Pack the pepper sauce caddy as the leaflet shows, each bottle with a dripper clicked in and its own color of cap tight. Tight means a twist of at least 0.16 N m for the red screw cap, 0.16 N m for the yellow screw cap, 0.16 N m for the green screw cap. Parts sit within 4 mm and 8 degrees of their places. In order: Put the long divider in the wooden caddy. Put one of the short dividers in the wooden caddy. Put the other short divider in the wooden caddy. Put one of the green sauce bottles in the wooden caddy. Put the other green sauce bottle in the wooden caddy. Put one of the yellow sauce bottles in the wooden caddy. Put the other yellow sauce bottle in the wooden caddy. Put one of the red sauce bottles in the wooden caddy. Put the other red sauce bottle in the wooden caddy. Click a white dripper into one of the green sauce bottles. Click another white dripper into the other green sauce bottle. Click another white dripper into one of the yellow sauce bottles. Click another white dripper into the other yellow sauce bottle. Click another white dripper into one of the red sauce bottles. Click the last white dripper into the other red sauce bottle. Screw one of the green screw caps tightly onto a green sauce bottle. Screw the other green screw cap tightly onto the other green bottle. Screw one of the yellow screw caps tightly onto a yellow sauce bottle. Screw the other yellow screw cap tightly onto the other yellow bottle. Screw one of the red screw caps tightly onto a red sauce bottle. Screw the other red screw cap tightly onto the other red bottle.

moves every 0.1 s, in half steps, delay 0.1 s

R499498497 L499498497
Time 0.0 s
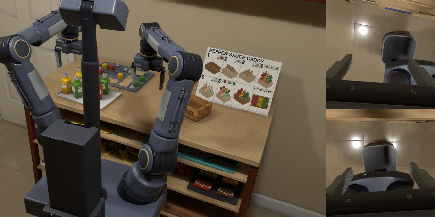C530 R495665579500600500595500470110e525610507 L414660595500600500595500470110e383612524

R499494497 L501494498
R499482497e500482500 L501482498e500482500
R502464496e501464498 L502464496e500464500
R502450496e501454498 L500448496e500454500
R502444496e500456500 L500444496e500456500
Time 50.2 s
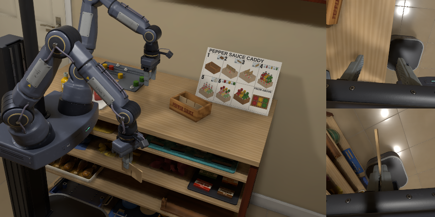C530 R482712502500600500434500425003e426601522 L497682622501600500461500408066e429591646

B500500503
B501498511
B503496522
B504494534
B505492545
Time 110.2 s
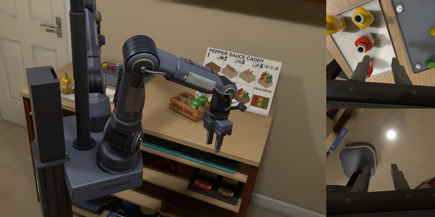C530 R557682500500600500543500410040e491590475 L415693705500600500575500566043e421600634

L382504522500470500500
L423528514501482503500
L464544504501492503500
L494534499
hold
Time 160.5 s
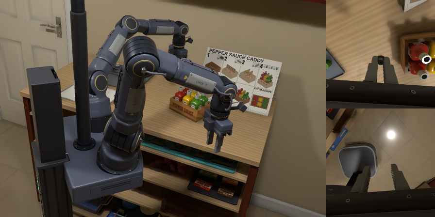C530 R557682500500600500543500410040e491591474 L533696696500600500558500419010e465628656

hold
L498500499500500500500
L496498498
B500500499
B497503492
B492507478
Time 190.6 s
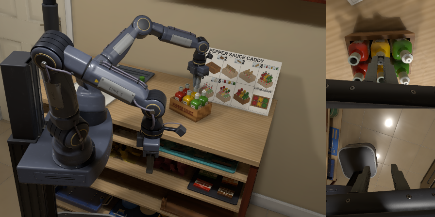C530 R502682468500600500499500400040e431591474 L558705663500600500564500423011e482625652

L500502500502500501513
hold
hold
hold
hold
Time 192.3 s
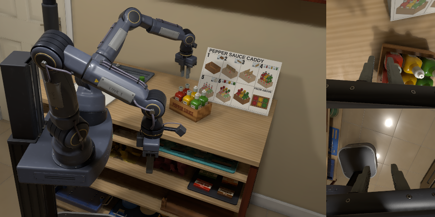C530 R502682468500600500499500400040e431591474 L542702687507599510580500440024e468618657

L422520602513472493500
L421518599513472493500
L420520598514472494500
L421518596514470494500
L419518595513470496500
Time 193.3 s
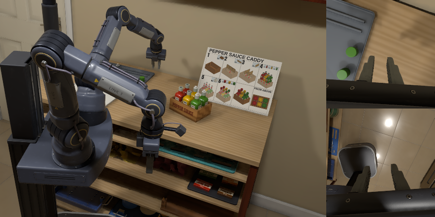C530 R502682468500600500499500400040e431591474 L503712736505594535599500486024e454619665

L489500508
hold
hold
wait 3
L499496497
hold
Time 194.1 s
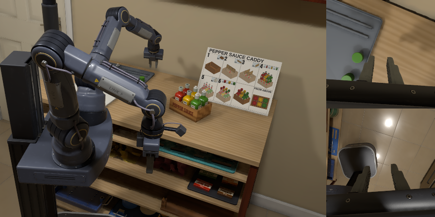C530 R502682468500600500499500400040e431591474 L500713739504593537599500490024e454620666

hold
L496498498
hold
B496502500
B486508500
B472515501
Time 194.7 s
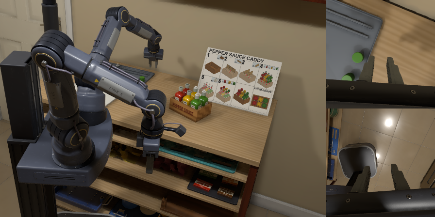C530 R502682469500600500499500400040e431591474 L500713739504593537599500490024e453620666

B460522501
B454526502
B453526502
B459522502
B471516501
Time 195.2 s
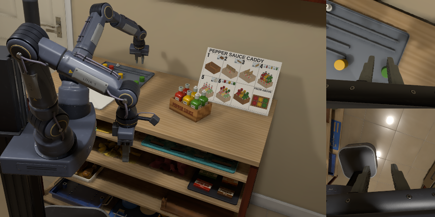C530 R480682482500600500499500400040e412591485 L477713752504593537600500490024e433619677

B487508500
hold
hold
hold
hold
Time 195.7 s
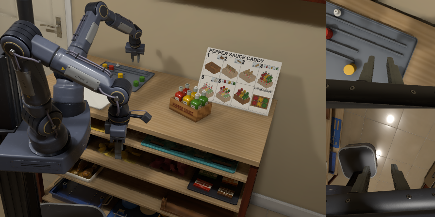C530 R476682484500600500499500400040e405591490 L473713754503593537600500490024e426619681

hold
hold
hold
L483500520
L462504548
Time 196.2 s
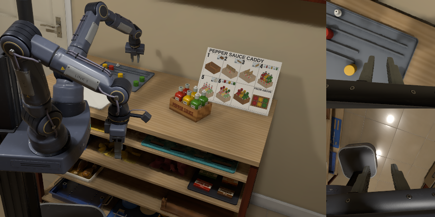C530 R476682484500600500499500400040e405591490 L472713755504593537600500490024e426620681

L439510574
L428512591
L420512601
L419514600
L414514600
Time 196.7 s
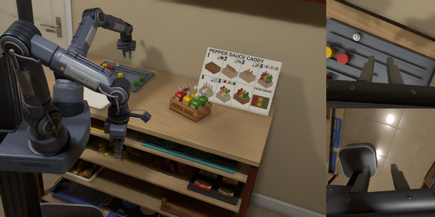C530 R476682484500600500499500400040e405591490 L456716776503593536600500490024e421630690

L419516591
L446528560
L474538529
L494528508
L497508501
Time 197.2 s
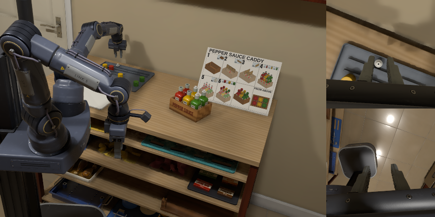C530 R476682484500600500499500400040e405591490 L442724793504593536599500490024e416650699

hold
hold
L498518487
L496536478
L494548481
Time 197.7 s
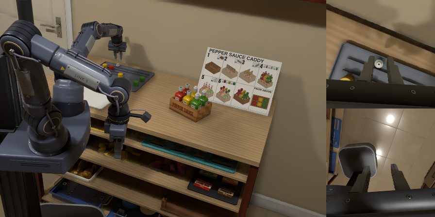C530 R476682484500600500499500400040e405591490 L442727791504593537600500490024e416650699

L496544491
L497532496
hold
hold
L499496497500498500476
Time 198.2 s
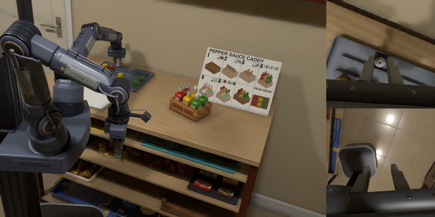C530 R476682484500600500499500400040e405591490 L441735790504593537600500490024e416652699

hold
L499498497500500500500
hold
hold
L498496499
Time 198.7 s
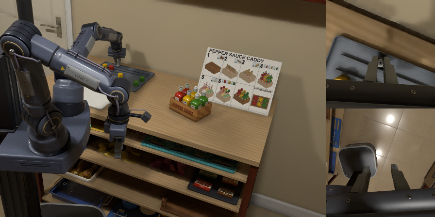C530 R476682484500600500499500400040e405591490 L441735790503593537600500491010e416652699

hold
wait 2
L499470497
L504442493
L529428470500508500500e495436479
L558438440500514500500e500422473
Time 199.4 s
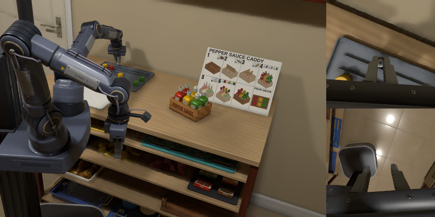C530 R476682484500600500499500400040e405591490 L442729790503593537600500491010e416648698

L580450420500520500500
L590464409500522500500
L592472406498522499500
L590472405498522499500
L587472406500522500500
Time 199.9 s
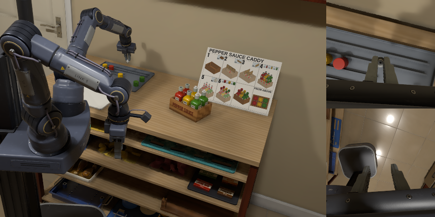C530 R476682484500600500499500400040e405591490 L462718771509593536597500474010e419629690

L588472404500524500500
L587472403500524500500
L585472402498522499500
L583472401498522499500
L583472397500522500500e519476472
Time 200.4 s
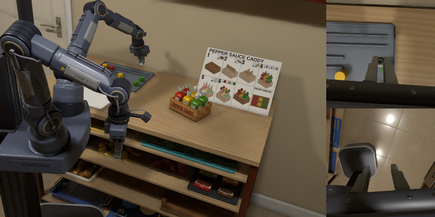C530 R476682484500600500499500400040e405591490 L485711746516593534589500455010e425618680

L581472396500522500500
L580472395500524500500
L580472395500524500500
L578472394500522500500
L576472393498522499500
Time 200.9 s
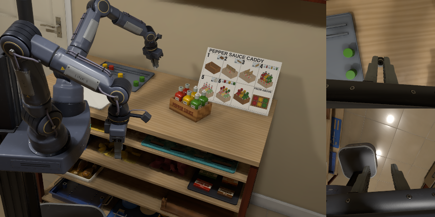C530 R476682484500600500499500400040e405591490 L506704720523593530578501438010e431612673

L571472395498522499500
L573472391498524499500
L571474390500524500500e533504481
L571474390500524500500e536508483
L568472391500522500500e538508479
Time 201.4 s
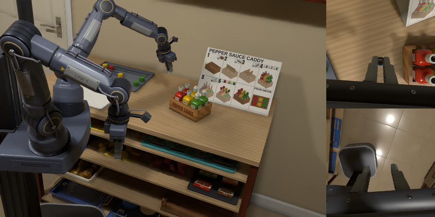C530 R476682484500600500499500400040e405591490 L526698692528593524564500423010e438611666

L567470388500524500500
L565472387501524498500
L564472387499524497500
L557478395498520499500
L541500426500514500500
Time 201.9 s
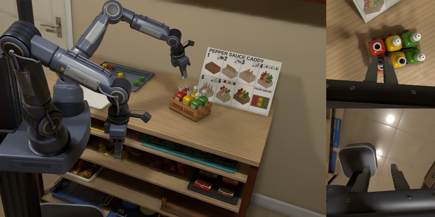C530 R476682484500600500499500400040e405591489 L543691663533593517547500412010e449613660

L522522457500510500500
L506522488
hold
hold
L497498501
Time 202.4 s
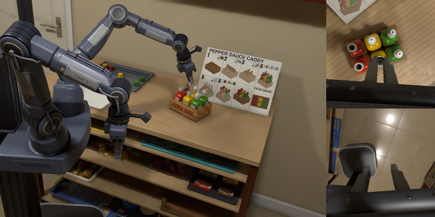C530 R476682484500600500499500400040e404591489 L550693653534593515540500408010e455616656

hold
hold
hold
L496500503
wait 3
L498518499
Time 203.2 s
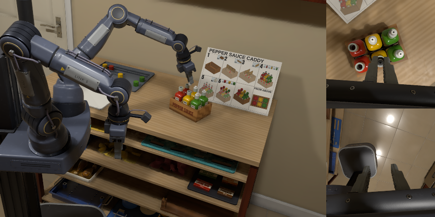C530 R476682484500600500499500400040e404591489 L549694653534593515540500408010e455616657

L498540499
L498546499
L496536498e511516506
L496528498e510514507
L498524499
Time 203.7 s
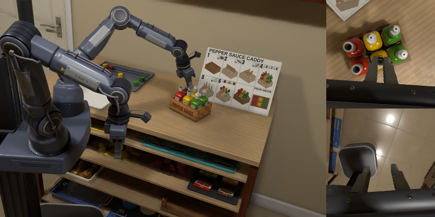C530 R476682484500600500499500400040e404591489 L549702653534593515540500408010e457618657

L498524499
L496526500
L497528501
L497524501
L497516501
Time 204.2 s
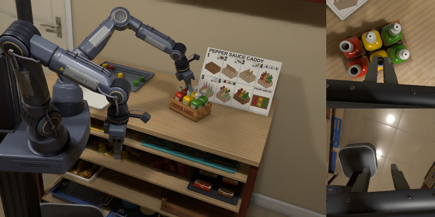C530 R475682484500600500499500400040e405590490 L549704653536592515540500408010e458619658

L497508501
L497500501
L497494501
hold
L496492500
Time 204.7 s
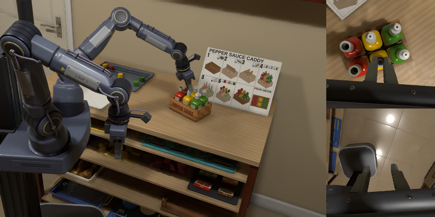C530 R476682484500600500499500400040e405591490 L550704653534593514540500408010e458619658

hold
hold
hold
L498500499
L498502499500500500514
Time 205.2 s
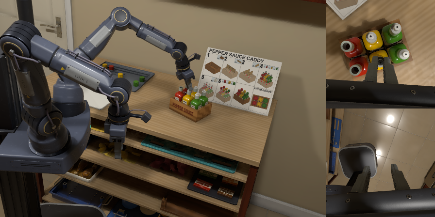C530 R476682484500600500499500400040e404591489 L549704653534593515540500408010e458619657

L498502499
hold
hold
hold
hold
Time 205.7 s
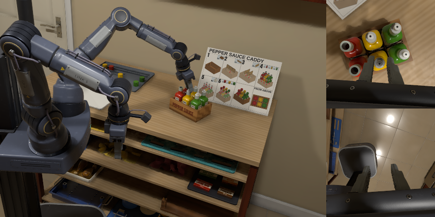C530 R476682484500600500499500400040e405591489 L549704653534593515540500408024e458619657

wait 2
L495472502
L486448510500496500500
L456454540499484502500
L422484572497472505500
L403506591495464506500
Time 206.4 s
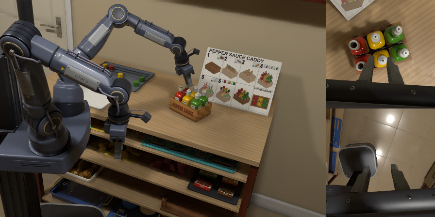C530 R476682484500600500499500400040e405591489 L546697656533593516544500410024e453615658

L400512592495464506500e441476526
L396516592496464507500e442480524
L397516589496464507500
L397516586495464506500
L391514588493464505500
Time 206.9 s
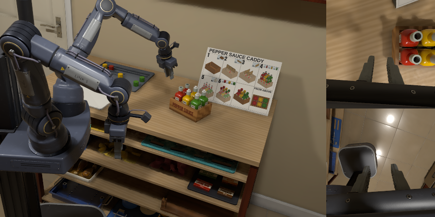C530 R476682484500600500499500400040e405591490 L521700679522595521570500428024e438608663

L391514583493466505500
L390514580493464505500
L390516578493464505500
L388516577493464505500
L388514577494464503500
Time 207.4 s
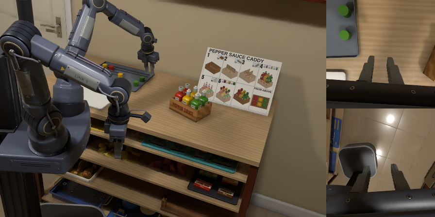C530 R476682484500600500499500400040e405591490 L493705701511597520589499454024e425604665

L385514573494464503500
L384514571492466503500
L384516571493466501500e467506516
L386514567493466501500
L382514567493464501500
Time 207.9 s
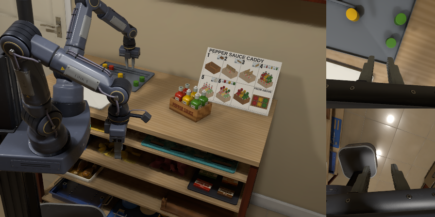C530 R476682484500600500499500400040e405591490 L464709720503599515599499484024e417604667

L382514562491464500500
L380516561491464500500
L378516561491464500500
L383514556494464499500
L381514555494464499500
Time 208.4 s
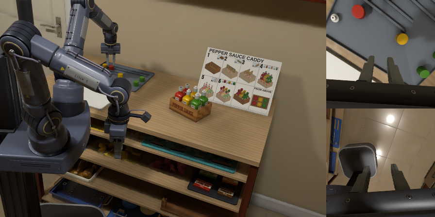C530 R476682484500600500499500400040e405591490 L434713737499600508599499516024e411608674

L380516553492464498500e464536540
L381520551492464498500e459544544
L395526547495466497500
L431540529496478498500
L468548513
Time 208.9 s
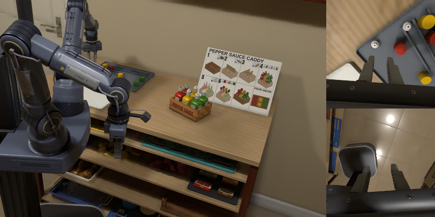C530 R475682484500600500499500400040e405590490 L404718750500600501589500546024e402618684

L495534502
hold
hold
hold
L499498497
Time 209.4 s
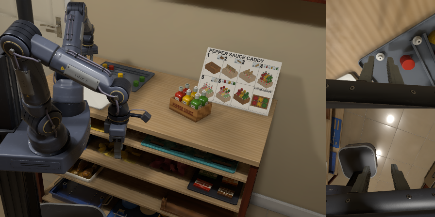C530 R475682484500600500499500400040e405590490 L400725752500600500587500550024e401623687

hold
L500498496
hold
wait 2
L505518487
L510538480
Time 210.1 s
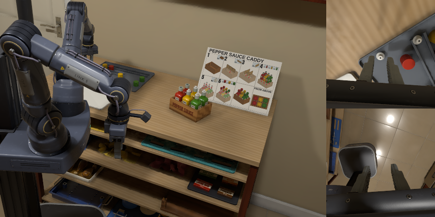C530 R475682484500600500499500400040e405590490 L400725752500600500587500550024e401622687

L509550482
L502546492
L498528499
L498510499
hold
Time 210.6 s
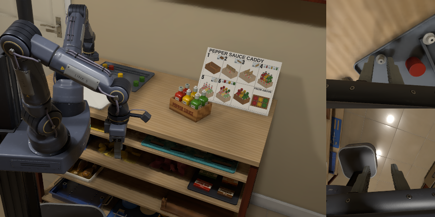C530 R475682484500600500499500400040e405590490 L402736749500600500587500550024e401626689

L499498497500500500476
hold
hold
hold
hold
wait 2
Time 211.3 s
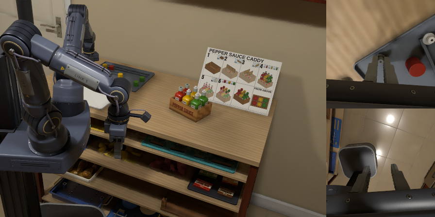C530 R475682484500600500499500400040e405590490 L402736749500600500587500550010e401626689

hold
L501468498
L507440495500502500500
L542428484500510500500
L582436468500520500500
L610450458500526500500
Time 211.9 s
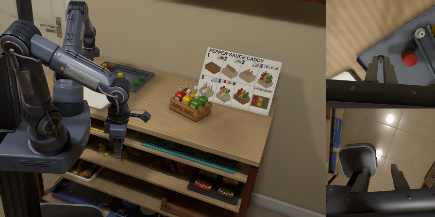C530 R475682484500600500499500400040e405590490 L405726748500600500588500547010e403620686

L619464454500530500500e532468469
L622470451500530500500e529476475
L621470450500530500500
L622470448500530500500
L623472447498530499500
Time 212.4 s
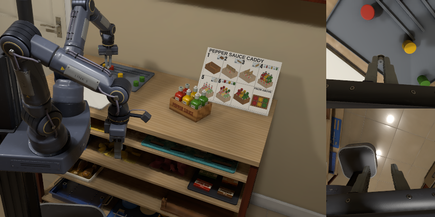C530 R476682484500600500499500400040e405591490 L435716737500600501597500524010e412612678

L621470446498530499500
L620470443500530500500
L616470441500530500500
L618470438500530500500
L618470438501530498500
